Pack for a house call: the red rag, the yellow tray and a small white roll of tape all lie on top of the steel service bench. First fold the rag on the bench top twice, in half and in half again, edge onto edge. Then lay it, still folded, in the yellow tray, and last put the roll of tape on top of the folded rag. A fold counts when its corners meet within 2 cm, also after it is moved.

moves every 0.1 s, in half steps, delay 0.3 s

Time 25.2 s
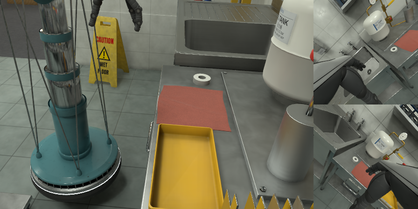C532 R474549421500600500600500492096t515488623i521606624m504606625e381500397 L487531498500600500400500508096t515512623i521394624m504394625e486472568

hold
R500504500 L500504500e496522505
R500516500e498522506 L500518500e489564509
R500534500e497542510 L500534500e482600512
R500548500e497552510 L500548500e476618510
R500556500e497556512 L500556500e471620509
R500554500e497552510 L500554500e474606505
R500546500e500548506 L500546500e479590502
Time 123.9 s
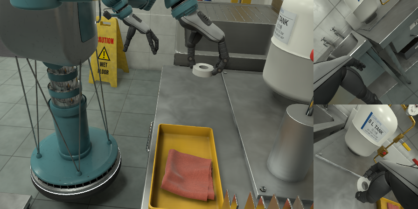C532 R532569406500600500592500460043t515518625i521574626m504577625e443520381 L487596498500600500400500508096t515512623i521394624m504394625e490559566

R475500394498528499500
R477500394500528500500
R477498396500528500500e487492496
R477500396498528499500
R477498396498528499500
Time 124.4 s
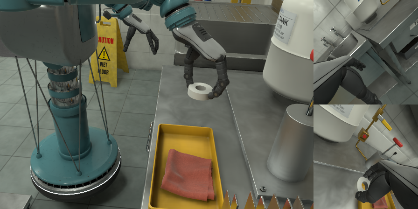C532 R526569375500600500577500437043t515518625i521574626m504577625e434520379 L487596498500600500400500508096t515512623i521394624m504394625e490559566

R479504405500526500500
R481508418500522500500
R488516439498518499500
R491524456498512499500
R495532474498506499500
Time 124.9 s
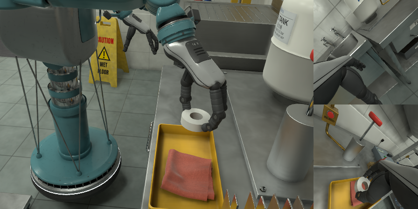C532 R521569351500600500561500421043t515518625i521574626m504577625e433520378 L487596498500600500400500508096t515512623i521394624m504394625e490559566

R496538484
R500540494
R499540498
R500540500
R500540500
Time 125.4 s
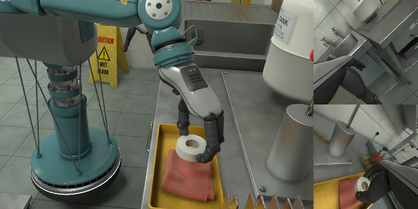C532 R518575338500600500551500414043t515518625i521574626m504577625e435522379 L487596498500600500400500508096t515512623i521394624m504394625e490559566

R500538500
R500532500
R500520500
hold
hold
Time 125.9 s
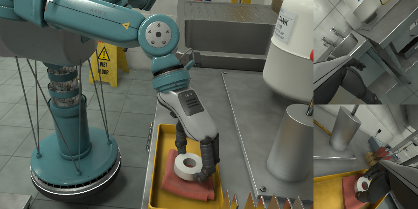C532 R518587337500600500551500414043t515518625i521574626m504577625e436525379 L487596498500600500400500508096t515512623i521394624m504394625e490559566

hold
Rt500505499i500497499m500498499
Rt501500500i500499500m500499500
Rt500499500i500501500m500501500
Rt500499500i500502500m500502500
Rt500498500i500503500m500503500
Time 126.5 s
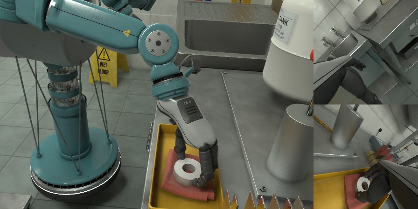C532 R518589337500600500551500414043t515518625i521575625m504577625e437525379 L487596498500600500400500508096t515512623i521394624m504394625e490559566

Rt500497500i500503500m500503500
Rt500492500i500509500m500508500
Rt500491500i500509500m500508500
Rt500494500m500505500
hold
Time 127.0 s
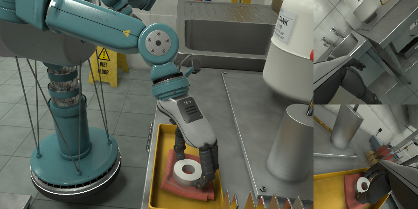C532 R518589337500600500551500414049t516515625i521578626m504580625e437525379 L487596498500600500400500508096t515512623i521394624m504394625e490559566

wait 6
R500490500
R500470500
R499448502
R499432502
R494422513
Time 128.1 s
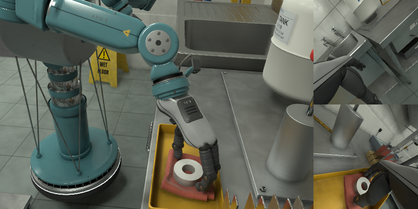C532 R518589337500600500551500414065t515507625i521586626m504587625e437525379 L487596498500600500400500508096t515512623i521394624m504394625e490559566

R487420534
R476430556
R468448572
R465462582
R464468585
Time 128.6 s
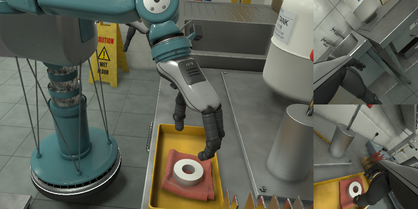C532 R517571341500600500551500414065t515507625i521586626m504587625e432521378 L487596498500600500400500508096t515512623i521394624m504394625e490559566

R465472582
R470476573
R475480560
R481484547
R487490532
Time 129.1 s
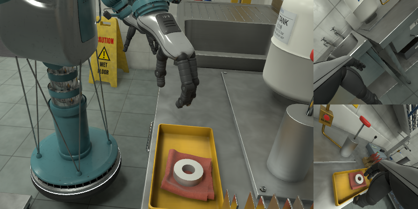C532 R509561359501600499551499414065t515507625i521586626m504587625e421519376 L487596498500600500400500508096t515512623i521394624m504394625e490559566

hold
hold
R500500500
hold
hold
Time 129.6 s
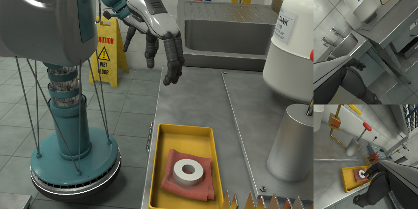C532 R503557371501600500551499414065t515507625i521586626m504587625e419518376 L487596498500600500400500508096t515512623i521394624m504394625e490559566

hold
hold
hold
hold
hold
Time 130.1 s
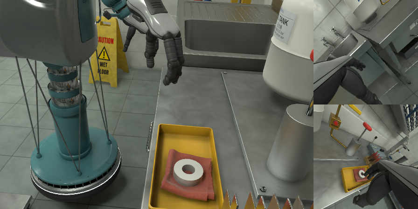C532 R503557371500600500551500414065t515507625i521586626m504587625e419518376 L487596498500600500400500508096t515512623i521394624m504394625e490559566

hold
hold
